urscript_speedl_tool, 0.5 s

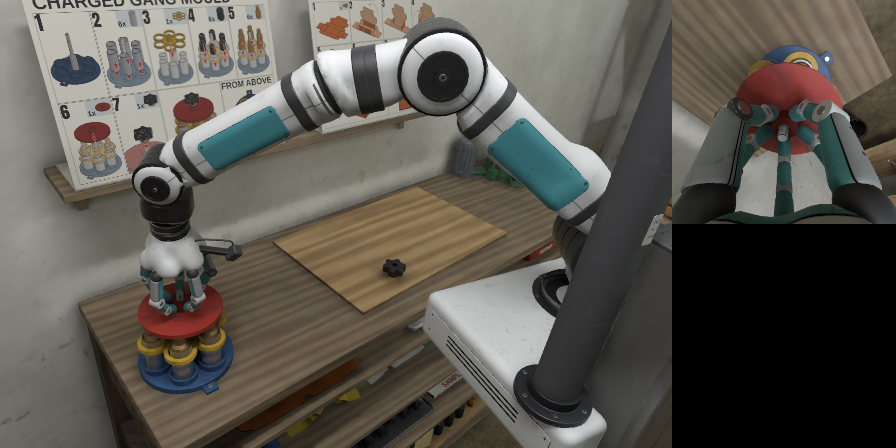R -231 577 678, -2 99 11, -85 4 -53, 32, tips 0 -24 146, 22 -7 146, 14 20 147, -13 19 146, -22 -7 146. Base. Camera 723, 4 52 86, 100 -7 0

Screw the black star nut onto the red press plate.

speedl(in_tool([-0.015, -0.172, -0.059, -0.02, 0.00, -0.07]), a=5)
rq_move(150)
set_thumb([0.000, -0.026, 0.002])
set_index([0.024, -0.008, 0.001])
set_middle([0.014, 0.021, 0.002])
set_ring([-0.016, 0.020, 0.002])
set_little([-0.025, -0.008, 0.002])
set_base([0.000, 0.000, 0.000])
